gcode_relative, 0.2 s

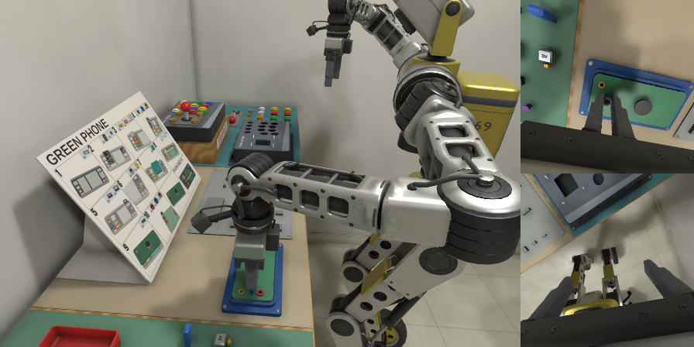R 299 -165 271, 0 0 -100, 0 -100 0, 110. L 291 482 44, 0 -1 -100, 30 -95 1, 13. Base. Camera 118 894 496, 32 -82 -47, -93 -37 2

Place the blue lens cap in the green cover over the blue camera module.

T2 G91 G1 X-2.9 Y9.5 Z-5.6 A0.0 B0.0 C0.0 S7.0
